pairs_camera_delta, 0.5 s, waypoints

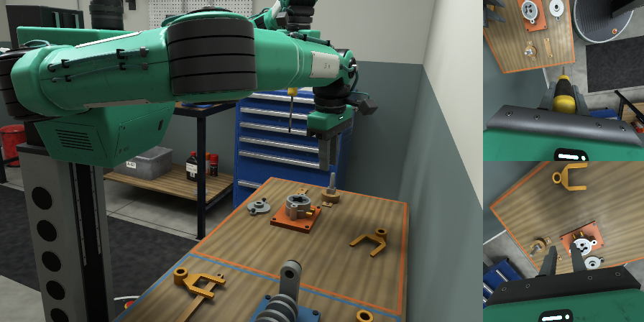R 194 2 810, 6 91 40, -67 33 -66, 26. L 141 -222 971, -3 95 32, -72 -25 65, 29. Base. Camera 398, 4 -95 -32

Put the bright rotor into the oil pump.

R: position x=+46 y=-10 z=+117 rotation rx=-5.1 ry=-18.4 rz=-0.8 | L: position x=+0 y=+0 z=+0 rotation rx=-0.1 ry=+0.0 rz=+0.0 grip=-29 | base forward=+0 left=+0 turn_left=+0.0
